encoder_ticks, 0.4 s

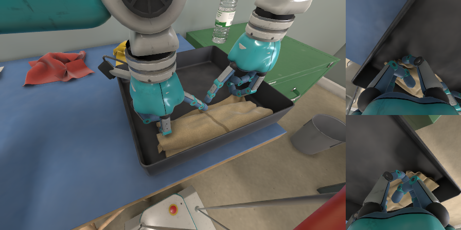R joints 52 70 -77 133 64 -75 -98, 299 -275 38, 1 0 -100, -100 9 -1, 0, tips 0 -5 121, -17 0 79, 0 4 119, -73 0 123. L joints 69 3 -80 91 -115 88 95, 293 -78 27, -1 -1 -100, 100 -8 -1, 0, tips 0 5 121, -17 0 79, 0 -8 122, -98 0 107. Torso joints 467. Base. Head -26 52. Camera 144 -33 253, 56 -27 -78, -44 -90 0
2639,2843,1174,3565,2772,1194,938,0,0,-5,121,-17,0,79,0,4,119,-73,0,123,2828,2086,1141,3084,743,3046,3129,0,0,5,121,-17,0,79,0,-8,122,-98,0,107,467,0,0,2048,1755,2635

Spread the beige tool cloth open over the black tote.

2648,2841,1179,3549,2787,1195,925,0,0,1,118,-17,0,79,0,-4,114,-73,0,123,2839,2090,1154,3074,755,3051,3114,0,0,3,120,-17,0,80,0,3,115,-98,0,106,467,0,0,2048,1755,2635
